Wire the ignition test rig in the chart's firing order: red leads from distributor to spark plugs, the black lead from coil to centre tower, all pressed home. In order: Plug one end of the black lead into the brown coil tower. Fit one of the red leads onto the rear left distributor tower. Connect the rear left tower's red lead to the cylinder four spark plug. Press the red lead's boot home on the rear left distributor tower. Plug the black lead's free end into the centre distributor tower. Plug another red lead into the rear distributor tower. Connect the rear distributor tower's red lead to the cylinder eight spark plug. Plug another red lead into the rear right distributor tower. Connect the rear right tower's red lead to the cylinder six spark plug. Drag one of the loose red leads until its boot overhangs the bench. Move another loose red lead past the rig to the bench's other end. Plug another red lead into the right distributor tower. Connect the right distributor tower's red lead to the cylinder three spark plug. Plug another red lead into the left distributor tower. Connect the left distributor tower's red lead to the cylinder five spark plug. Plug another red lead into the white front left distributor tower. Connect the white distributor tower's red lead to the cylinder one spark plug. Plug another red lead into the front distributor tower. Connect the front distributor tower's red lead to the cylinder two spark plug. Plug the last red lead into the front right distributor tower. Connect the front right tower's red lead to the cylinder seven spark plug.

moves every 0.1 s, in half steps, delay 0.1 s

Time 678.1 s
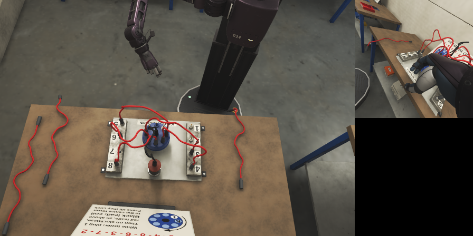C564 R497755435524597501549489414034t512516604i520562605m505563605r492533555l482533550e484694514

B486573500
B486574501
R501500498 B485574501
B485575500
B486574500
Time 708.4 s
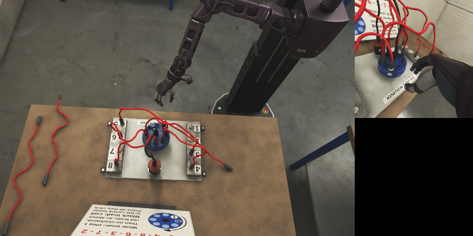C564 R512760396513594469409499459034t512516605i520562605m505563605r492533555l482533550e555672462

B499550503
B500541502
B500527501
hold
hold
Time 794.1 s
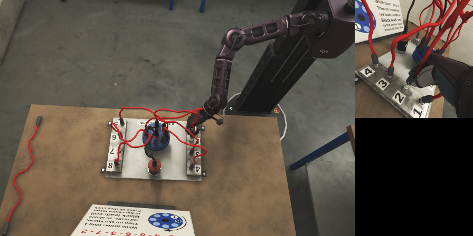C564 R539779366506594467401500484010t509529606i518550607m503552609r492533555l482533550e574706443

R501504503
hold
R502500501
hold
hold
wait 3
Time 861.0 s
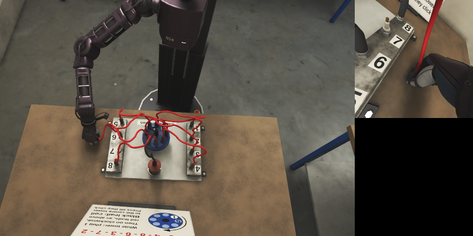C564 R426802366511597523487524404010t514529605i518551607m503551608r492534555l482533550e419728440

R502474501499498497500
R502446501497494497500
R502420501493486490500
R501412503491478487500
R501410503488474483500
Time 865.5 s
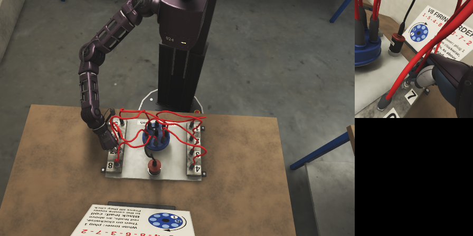C564 R454786350530596499541486410010t513529605i518551607m503551608r492534555l482533550e424732435

R504522502
R505528502t497508498
R505528502t497512497
R505524502t497517496
Rt498524493i500495499
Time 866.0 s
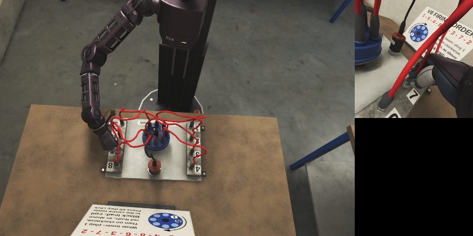C564 R454789350531595497540484410009t512526606i517547606m503550607r492534555l482533550e426734435

Rt499529489i500496499
Rt499531488
hold
Rt495508497i499492498
R504510502t496513494
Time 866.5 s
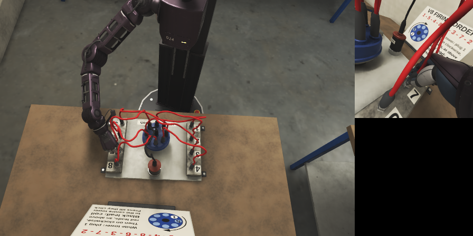C564 R454789350531595497540484410009t512527606i518548607m503550607r492534555l482533550e426734435

R504504500t496514493
R504498502t497518492
R504494502t499526489i500495499
R504494502t500532486i500496499
R504494502
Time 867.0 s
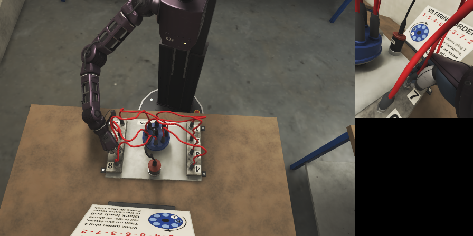C564 R455789350531595498540485410009t511526605i518546607m503549607r492534555l482533550e426734435

hold
hold
hold
R503496499t498504500i500497500m501494498
R499494497t500499500i500499500m500499500
R472474489t500498500i499502500m500502500
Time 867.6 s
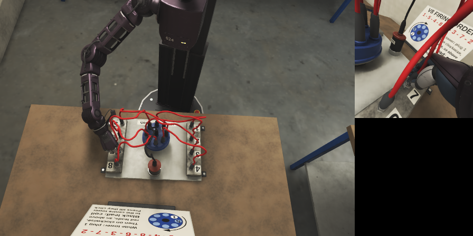C564 R455788350531595498540485410011t510525606i518547607m503550608r492534555l482533550e426734435

R438452483t500498499i499506501m499505500
R411444484t500494499i499513499m500510499
R409454492t501490499i500518498m501512498
R422464498t501493499i501512498m502508498
R440470501t501497500i502505499
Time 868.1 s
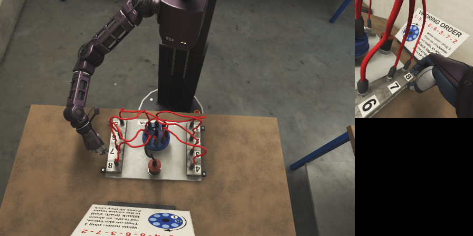C564 R436778347531595498540485410034t511516604i518563606m504562606r492534555l482533550e424727431

R462480502t501500500
R481490503
Ri501499500m501499500
R503500499
hold
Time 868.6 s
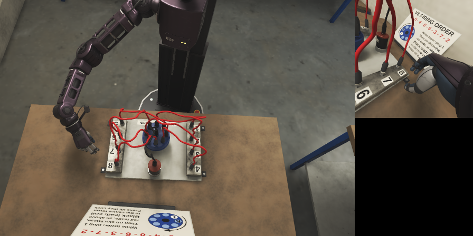C564 R430775347531595498540485410034t512516604i520563606m505563606r492534555l482533550e424726430

hold
hold
R538518499510498498500
R572536497520498496500e524506476
R588542496525498494500
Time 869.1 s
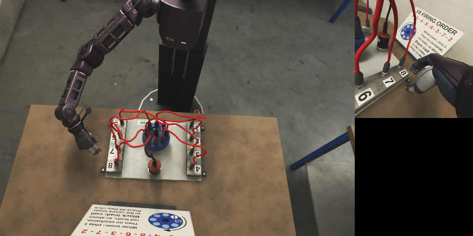C564 R437779346532595504541490409034t512516604i520563606m505562605r492534555l482533550e426726427

R578534498522500495500
R564528505515500496500
R550522511509500500500
R538516513
R529510513
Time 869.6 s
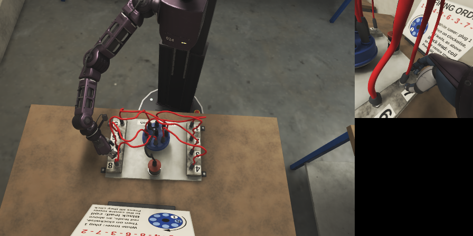C564 R452786348534593516541500409034t512516604i520563606m505562605r492534555l482533550e431729425

R518504508
hold
R502500501
hold
hold
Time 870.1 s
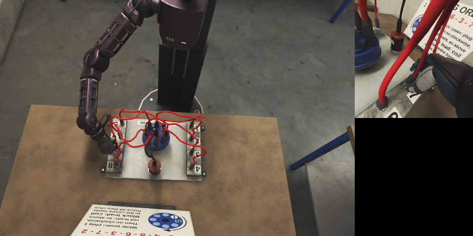C564 R454787349534593516541500409034t512516604i520563606m505562605r492534555l482533550e430730426

Rt502512500i498491500m498490500
Rt502517500i498493501m497492502
Ri499492501m498491501
Rt501516498i499492500m500490499
Rt501522495i499490498
Rt501526492i499491498m500493498
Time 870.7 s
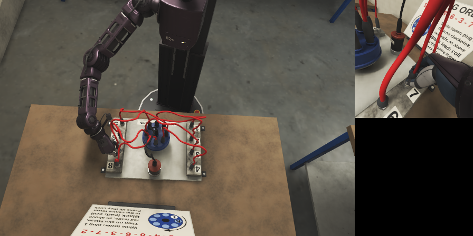C564 R453787349534593516541500409012t514528606i518553607m503551607r492534555l482533550e430730426

Rt501530489i499488497m501489496
Rt500528489
Rt498525490
Rt497522491
Rt496520491m500489495
Rt495519492
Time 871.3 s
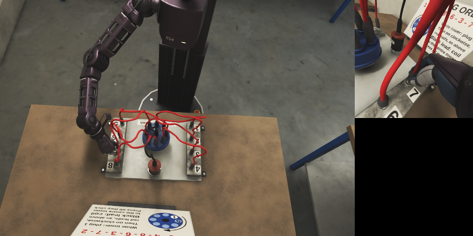C564 R453787349534593516541500409010t514529606i518552607m504550607r492534555l482533550e430730426

hold
R504500502494500499500
R505500504483500499500
R504504506480500500500
R505512504
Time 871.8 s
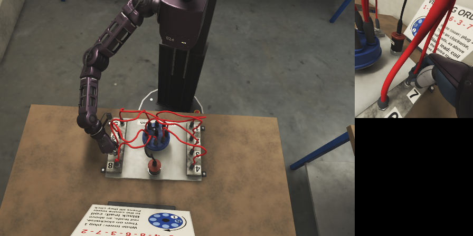C564 R454787349535593510541494409010t512527606i518550607m502549607r492534555l482533550e428732430

R505518502
R508524501
R505526502
R505524502
hold
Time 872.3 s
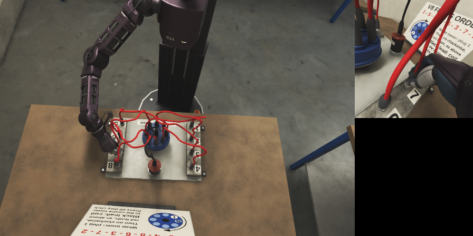C564 R454788350535594506541491409010t511527606i518550607m502549607r492534555l482533550e429733430

hold
hold
R504508500
R504502500
R505498498
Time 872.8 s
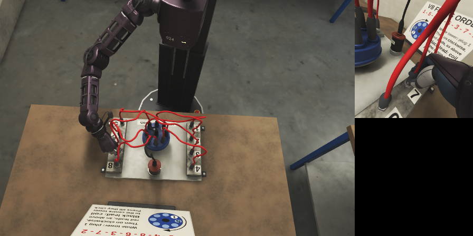C564 R454789350535594506541491409010t511527606i518549607m502549606r492534555l482533550e429733430

R505496498
hold
R504496500
hold
hold
R505498498t498506498i499494498m501493497
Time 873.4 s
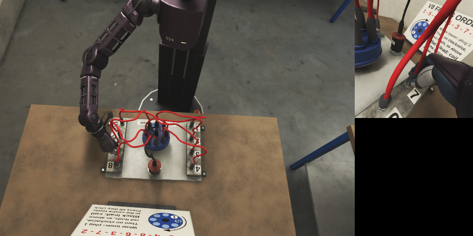C564 R454788350535594507541492409010t510527606i518549607m502549607r492534555l482533550e428733431

R499496497t499502499i500498499m500497499
R472476489t500499500i500501500m500501500
R438454483t500499500i500504500m499504500
R413444483t500497499i499504499m499507500
R411454493t501488499i500514499m500515500
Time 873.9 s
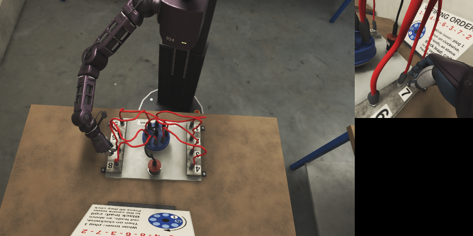C564 R446782347535594507541491409014t510524606i518551606m502551606r492534555l482533550e428730429

R424462498t502491499i501512499m502511499
R438468501i502508499m503506499
R462480501t501499500i502502500m503501499
R482490501t501501500i501500500
R497498501
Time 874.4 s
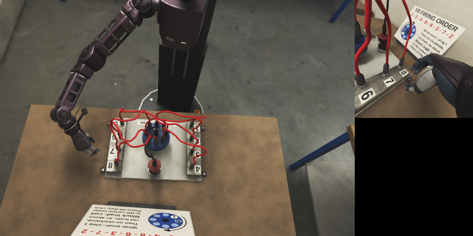C564 R430775346535593507541491409035t512515605i520563605m505563605r492534555l482533550e428722423

R502500501i500499500
hold
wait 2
R502500501t500495500i500505500m500505500
R500500504
R495488520
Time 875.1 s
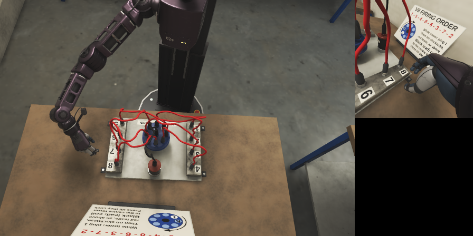C564 R430776346535594507541491409038t513514605i520565605m505565605r492534555l482533550e429722422

R488474541e447498559
R479462561
R475456574
R476452577
R476454577
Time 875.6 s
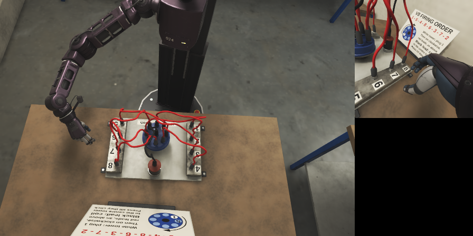C564 R425768358534594506541491409043t513512605i520567605m505568605r492534555l482533550e417721436

R480460568
R483466556
R492480532
R497492512
R502498501
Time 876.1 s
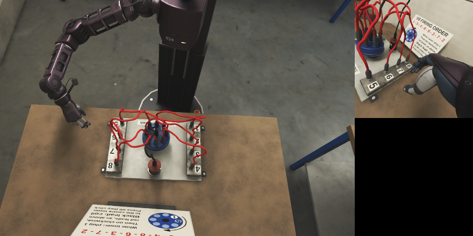C564 R420760371534594506541491409043t512511605i520567605m505568605r492534555l482533550e408717452

hold
hold
hold
hold
hold
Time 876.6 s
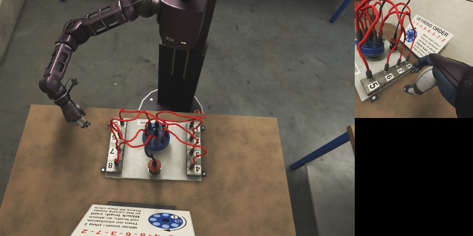C564 R420760371535594507541491409043t512511605i520567605m505568605r492534555l482533550e408717452

hold
hold
hold
hold
hold
